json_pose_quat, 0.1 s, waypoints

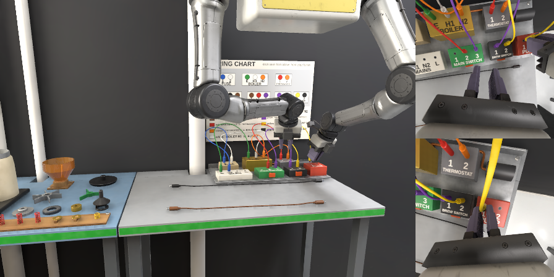R 224 -236 89, 44 15 -88, 33 -94 0, 11. L 177 -82 156, 44 -16 -88, -35 -94 0, 21. Base. Camera -770 379 368, 97 -16 -19, -16 -99 0
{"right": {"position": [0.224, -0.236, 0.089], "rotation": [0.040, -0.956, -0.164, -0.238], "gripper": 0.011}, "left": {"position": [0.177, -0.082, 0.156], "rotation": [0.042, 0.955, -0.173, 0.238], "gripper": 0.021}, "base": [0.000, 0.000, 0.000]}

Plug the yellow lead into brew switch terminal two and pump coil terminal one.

{"right": {"rotation": [0.037, -0.956, -0.169, -0.235], "gripper": 0.000}, "left": {"position": [0.177, -0.083, 0.156], "rotation": [0.045, 0.954, -0.173, 0.239]}}
